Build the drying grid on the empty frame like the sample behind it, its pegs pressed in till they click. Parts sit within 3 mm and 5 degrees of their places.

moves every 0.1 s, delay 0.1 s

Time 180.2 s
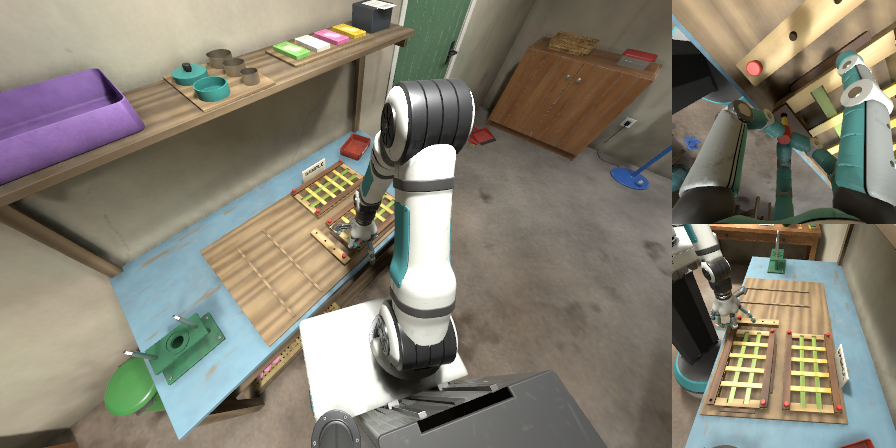C555 R523696367500600500572500570011t500487631i590471645m508511632r492511632l411471645e530543322

R500505498
R500505499
R501504500
R501503500
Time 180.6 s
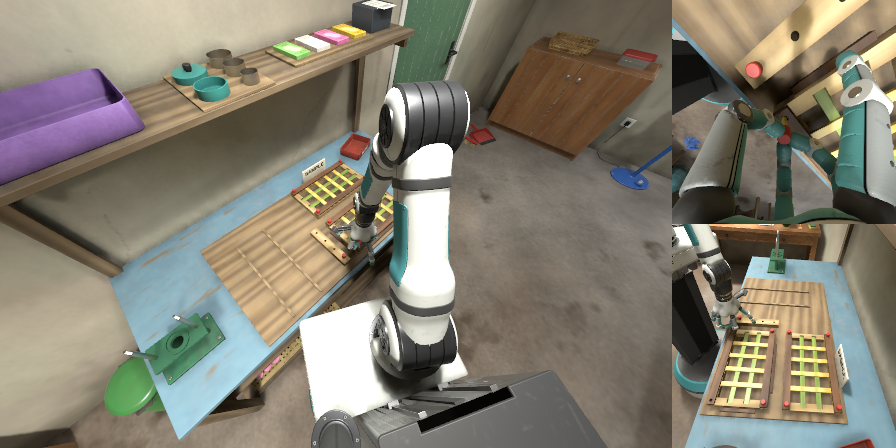C555 R523699367500600500572500570011t500487631i590471645m508511632r492511632l411471645e529544324

R501503499
R500502499
R500501499
R500501499
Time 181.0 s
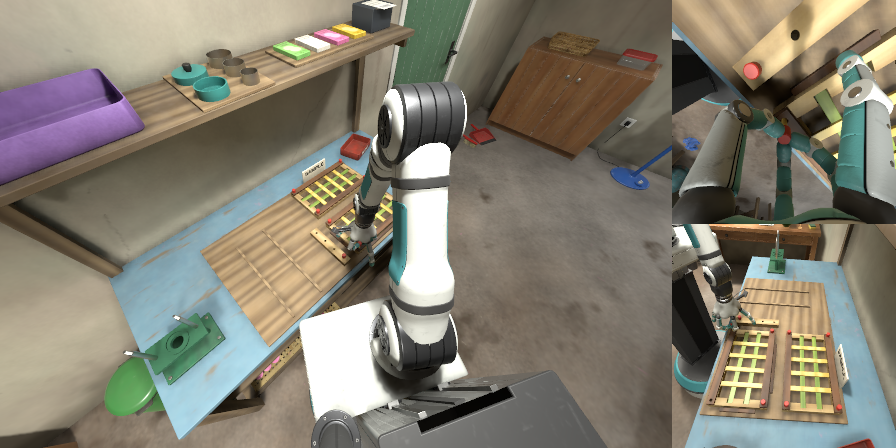C555 R523700367500600500572500570011t500487631i590471645m508511632r492511632l411471645e529545325

R501502499
R501503499
R501504499
R501506499
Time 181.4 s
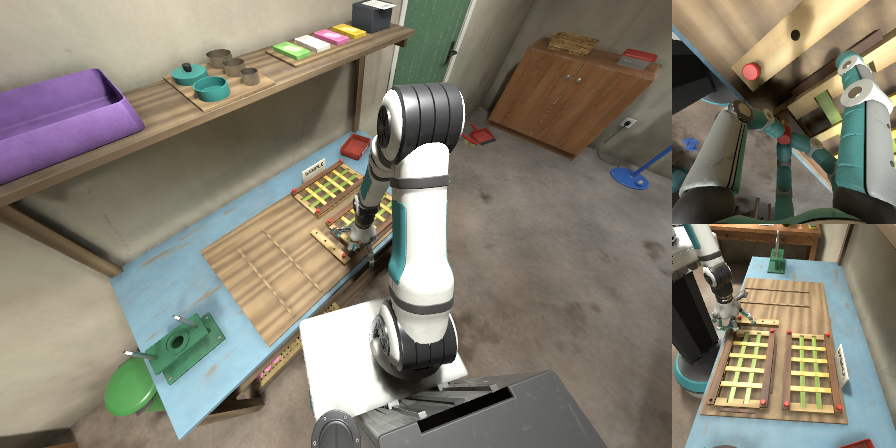C555 R523701367500600500572500570011t500487631i590471645m508511632r492511632l411471645e529545326

R501507499
R501506499
R501506499
R501508499
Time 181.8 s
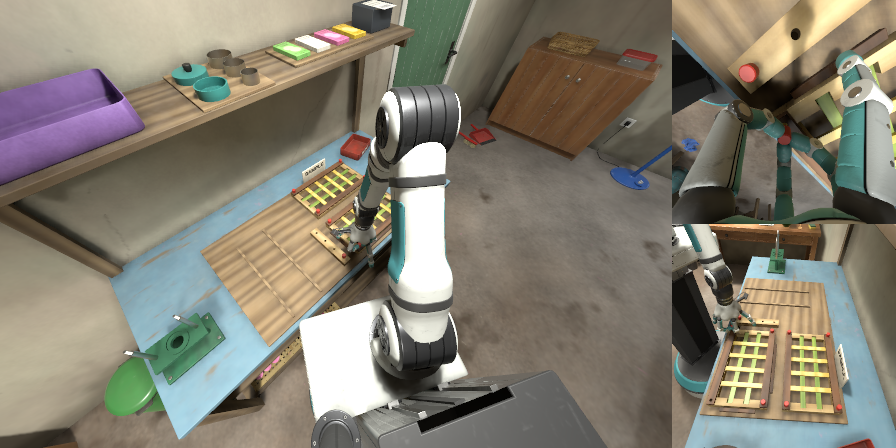C555 R523703368500600500572500570011t500487631i590471645m508511632r492511632l411471645e529547328

R501510499
R501509499
R501509499
R501509498
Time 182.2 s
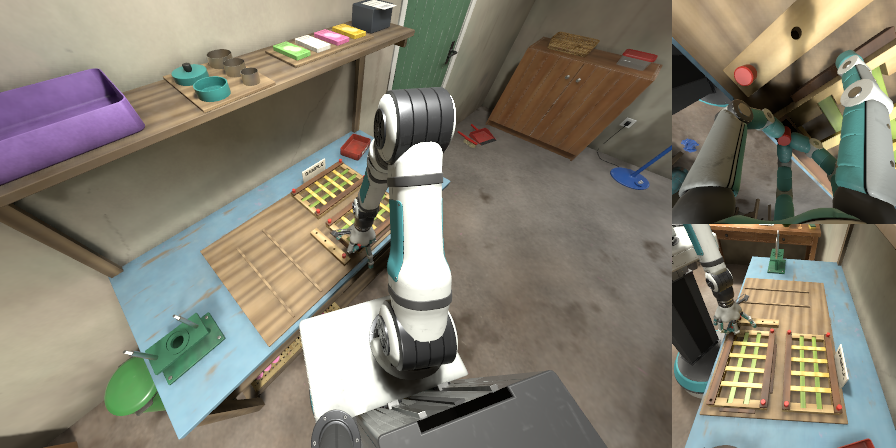C555 R523706368500600500572500570011t500487631i590471645m507511632r493511632l411471645e529548330

R501508499m492485487r509485486
hold
hold
R501502499m491486488r509487488
R501499499t500513490m493489491r507490491
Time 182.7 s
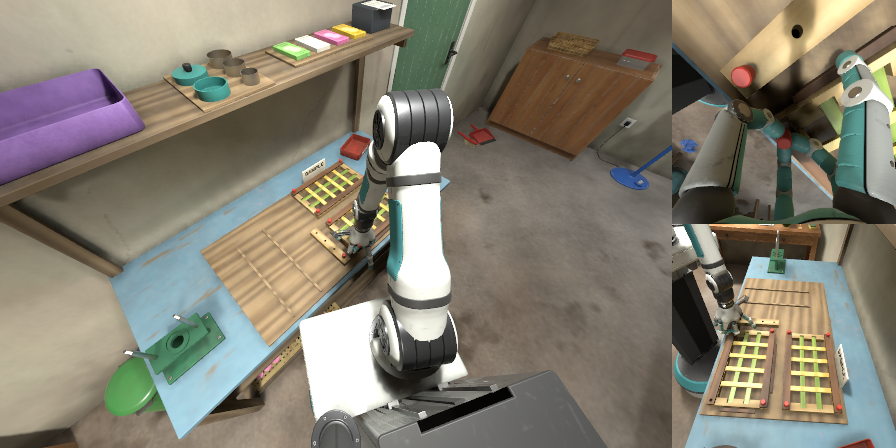C555 R523707368500600500572500570010t500487631i590471645m507511631r493511631l411471645e528549331

Rt500505497m497496497r503496497
R501499499t500499500m500500499r500500499
Rm500501500r500501500
Rt500499500m500501500r499501500
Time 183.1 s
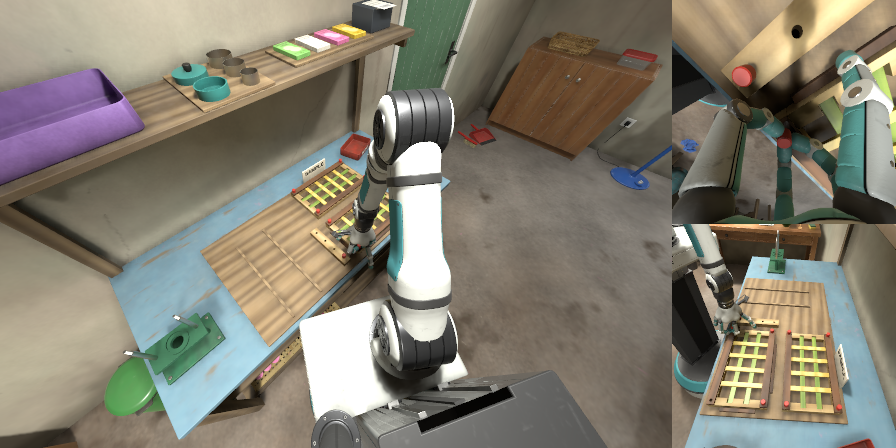C555 R523706367500600500572500570013t500485632i590471645m508512632r492512631l411471645e529549330

Rm501500500
Rt500497499m502502499r498502499
Rt500494500i508498496m504504500r496505500l492497496
Rt500494501i513496492m504505501l487496493
Rt500497501i513496492m503503501r497503501l487496492
R501497499i513496491r499501501l487496491
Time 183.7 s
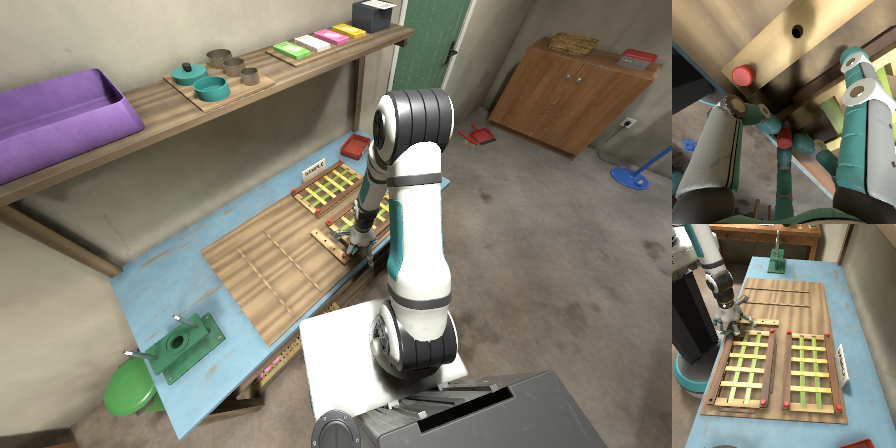C555 R523707367500600500572500570023t500480632i596469642m511516631r489516631l404469642e529549330

R501490499i509497493m501501501l489496492
R498482497i508497494l492497493
R488479491i506498495m500500501l495498496
R478482484
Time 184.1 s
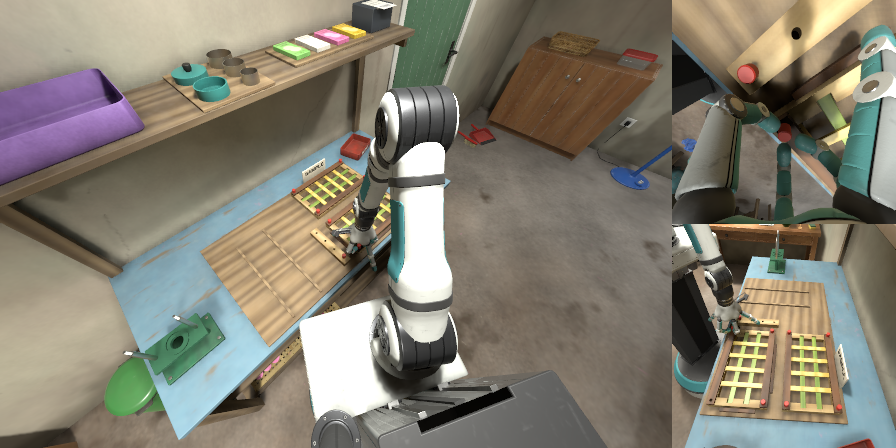C555 R523703367500600500572500570026t500479632i609465632m512517632r488517632l389464631e529546327

R473490480l496499496
R473497480l497499497
R478501484i502499498
R484502488l497499497
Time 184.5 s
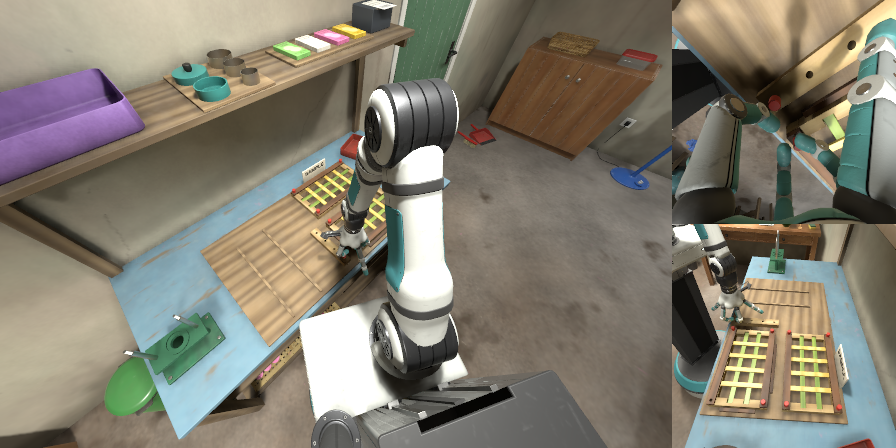C555 R512698360500600500572500570026t500479632i611464631m512517633r488517632l389464631e523542320

R492501493
R498500497i500500499
hold
hold
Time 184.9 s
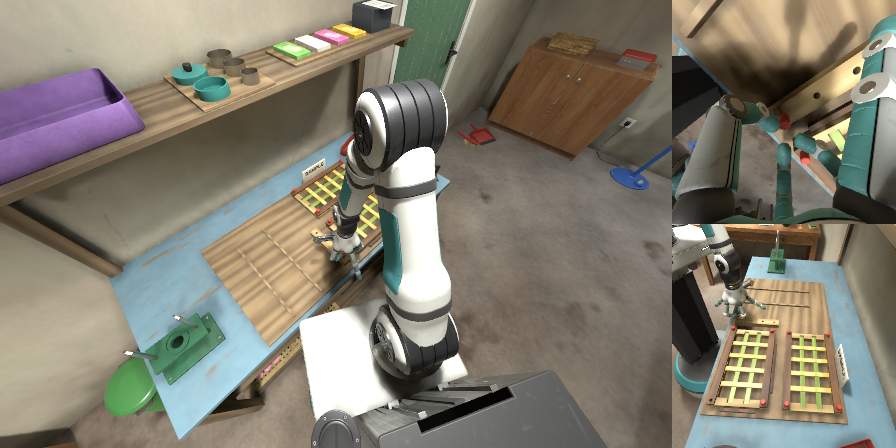C555 R508699357500600500572500570026t500479632i613463629m512517633r488517632l388464630e521542319

R501507499
R501514499i500500501
R502516500
R502512500i500500501
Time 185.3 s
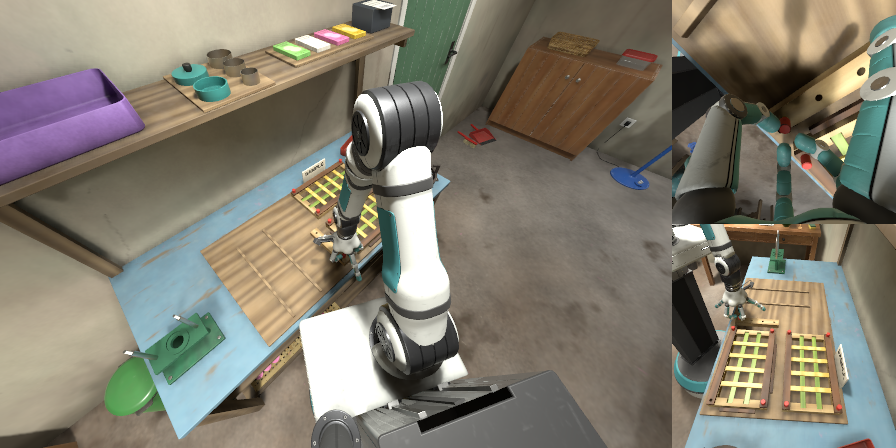C555 R508702357500600500572500570026t500479632i613463629m512517633r488517632l388464630e520544322

R501507499
hold
Ri501500499
Rt500501501m499498500r501499501l499500499
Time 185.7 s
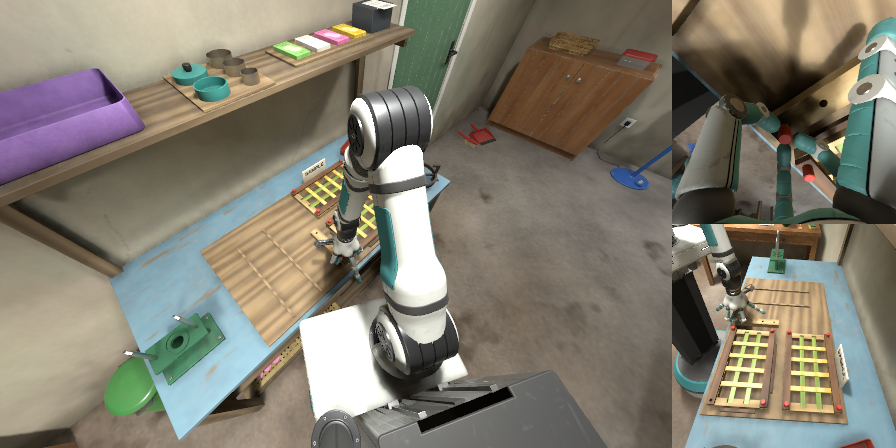C555 R508706356500600500572500570026t500479632i611464631m512517633r488517632l388464630e519547325

Rt500504501m497496500r502496501
Rt500505500m497496500r503496500
Rt500505500m497496500r503496500
Rt500505500m497495500r503496500
Rt500505500m497495500r503496500
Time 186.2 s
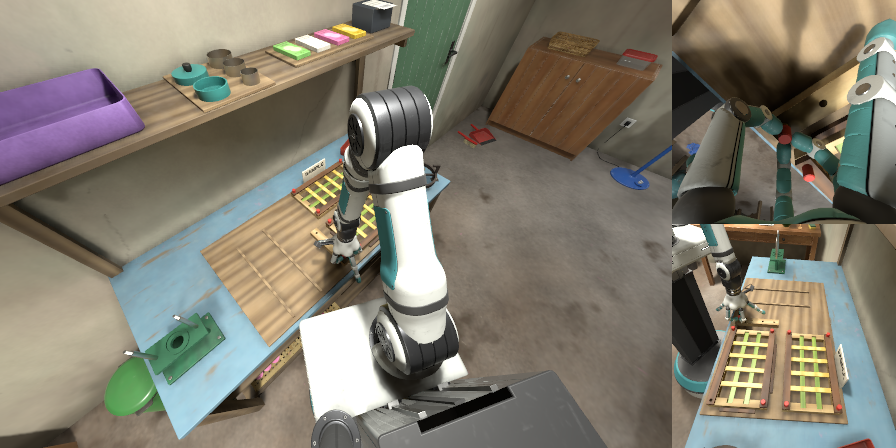C555 R508706356500600500572500570016t500484633i611464631m510513633r490513633l389464631e519547325

Rt500500499m500499499
Rt500507494i500500499m496494494r504494495l500500499
Rt500514487i498501502m491489488r508489488l502501502
Rt500517486i495501504m490487487r509488487l505501504
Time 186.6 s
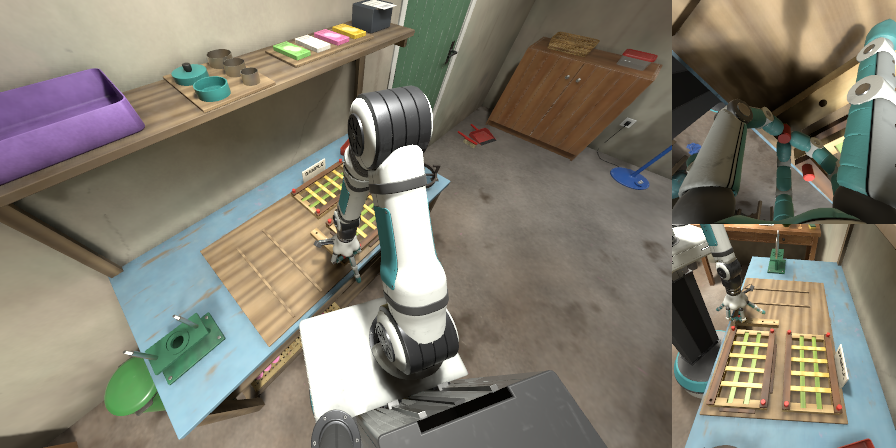C555 R508706356500600500572500570012t500486633i611464631m509511633r492511633l390464631e519547325

R501498500t500513490i494502505m492490491r507491491l506502505
R501495500i494502505l506502505
R501490499i494502504l506502504
R502482499
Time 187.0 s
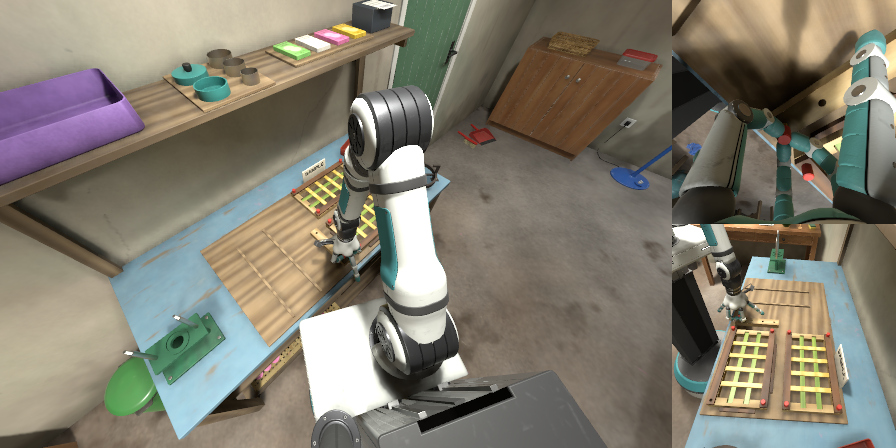C555 R508705357500600500572500570010t500487632i604466637m508511632r492510632l396466637e519546324

R504474502
R515471512i495502503l505502503
R527474522i494502504l506502504
R536480531
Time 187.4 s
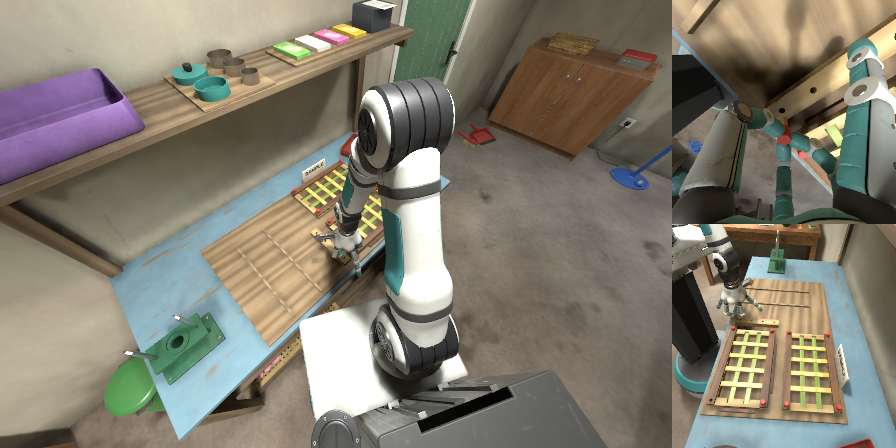C555 R510695359500600500572500570010t500487632i599468640m508511632r492510632l401468640e523540318

R540486535t500513489i496501502m492489490r508490490l504501502
R541491536i498500501l502500501
R541493535t500515487i499500500m491487488r509489488l501500500
R541494536t500517486i498501501m490486487r509487487l501500500
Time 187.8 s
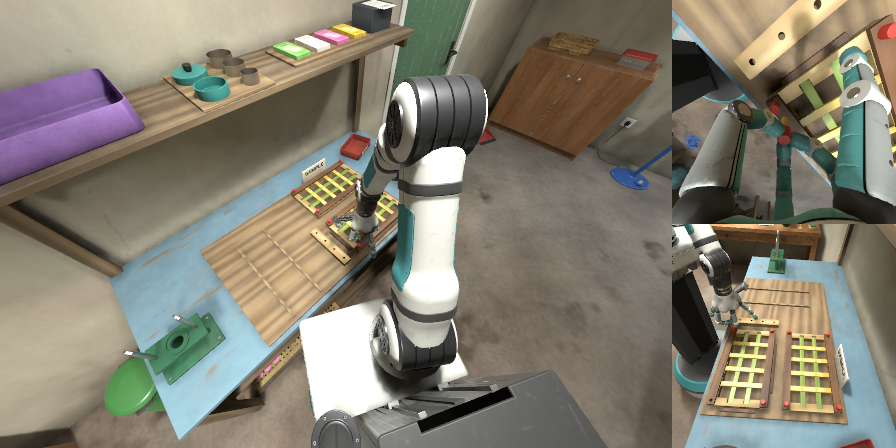C555 R526689373499600500572501570010t500487632i593470644m508511632r492510632l407470644e532540319

R542496536t500515487m491487488r508489488l502501501
R542498536t500512490i497501501m493489491r507491491l503501501
R541499536
R541500536l502501501
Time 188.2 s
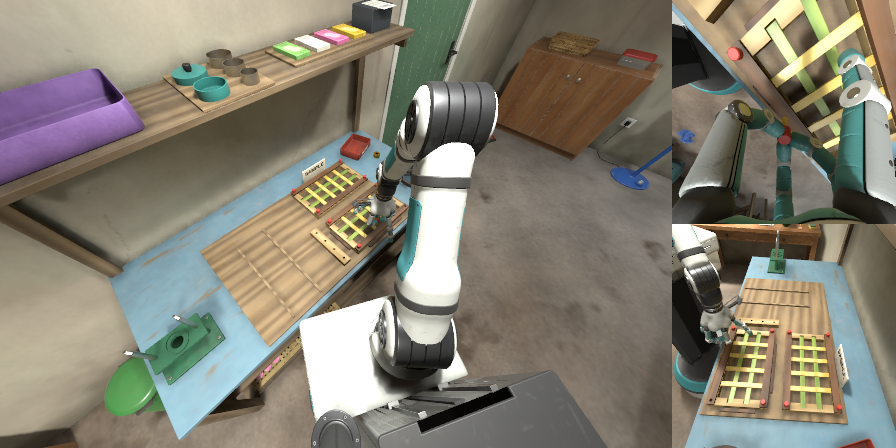C555 R543688389499600499572501570010t500487632i591471645m508511632r492510632l409470644e540545326

R541501536t500513489m492489490r507490490
R541503536
R540504535
R538506533r508490490
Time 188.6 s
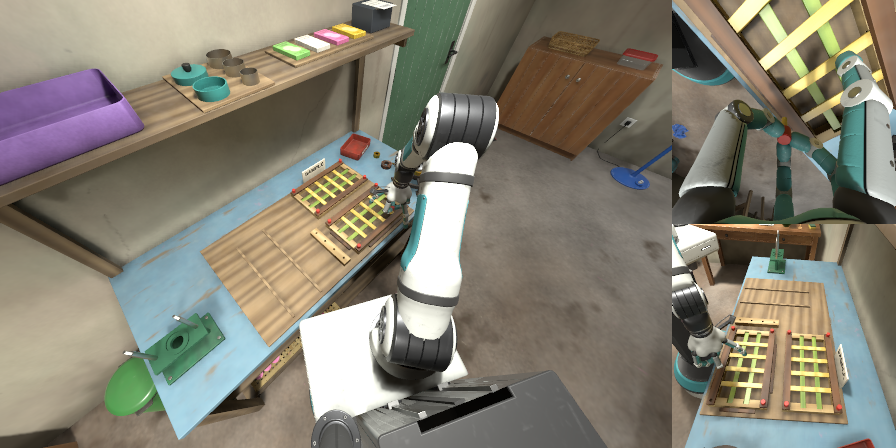C555 R560688404499600499572501570010t500487632i589471645m508511632r492510632l411471645e548553334

R535507530501500499500t500512490m493489491r507491491
R529509525
R523510520t500514488m492488489r508489489
R515512513t500512490m493489491r507491491
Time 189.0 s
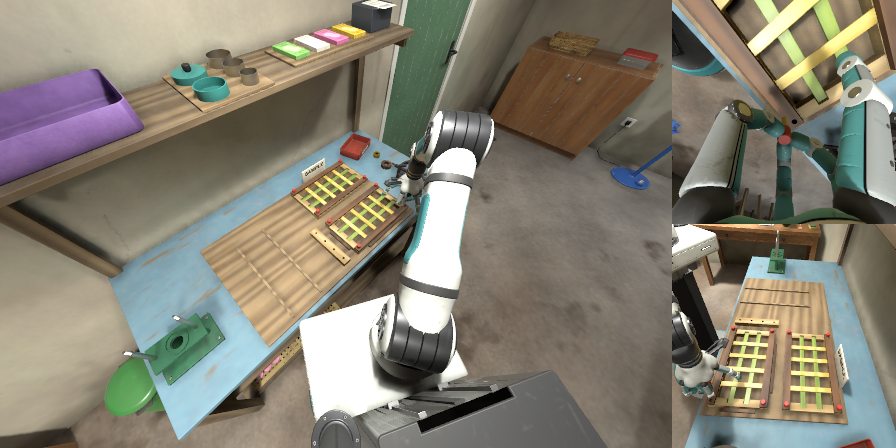C555 R575692417500600500572501570010t500487632i589471645m508511632r492510632l411471645e555564341

R509511507
R504507503
hold
hold
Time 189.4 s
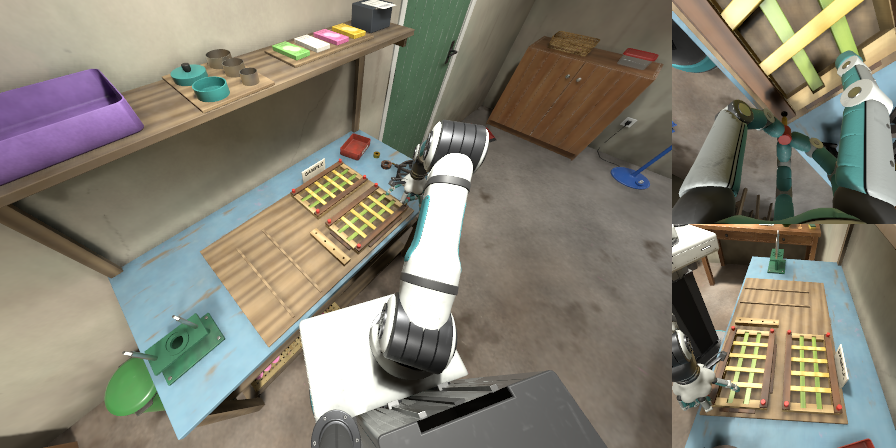C555 R580697422500600500572500570010t500487632i589471645m508511632r492510632l411471645e558571344

hold
hold
hold
R498499498
hold
